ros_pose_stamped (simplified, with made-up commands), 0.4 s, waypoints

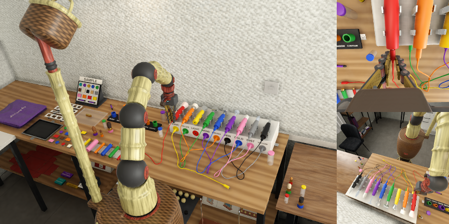R 691 186 138, 0 0 -100, 3 -100 0, 12. Base. Camera -702 -670 1319, 70 44 -57, 46 -88 -11
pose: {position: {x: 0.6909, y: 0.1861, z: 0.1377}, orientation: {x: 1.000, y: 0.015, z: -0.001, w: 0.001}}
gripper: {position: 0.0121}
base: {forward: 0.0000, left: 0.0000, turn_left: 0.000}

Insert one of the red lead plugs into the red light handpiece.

pose: {position: {x: 0.7061, y: 0.1873, z: 0.1417}, orientation: {x: 1.000, y: 0.015, z: 0.017, w: 0.000}}
gripper: {position: 0.0000}
base: {forward: 0.0003, left: -0.0005, turn_left: 0.000}
